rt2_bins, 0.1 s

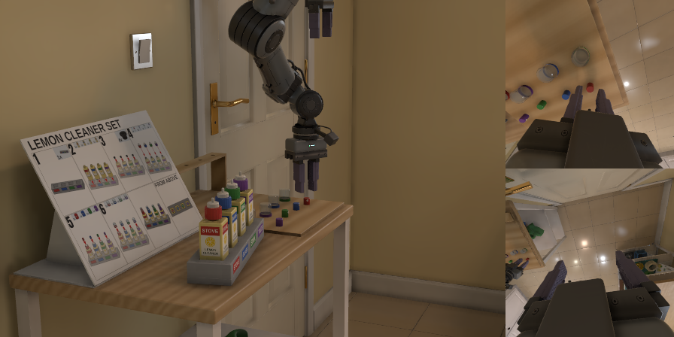R 349 -394 410, 0 0 -100, 0 -100 0, 94. L 213 74 54, 0 0 -100, -58 -81 0, 28. Base. Camera -477 1834 505, 42 -88 -21, -90 -43 -1

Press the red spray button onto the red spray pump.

0 128 128 128 128 128 128 0 128 128 128 128 128 128 180 128 128 128
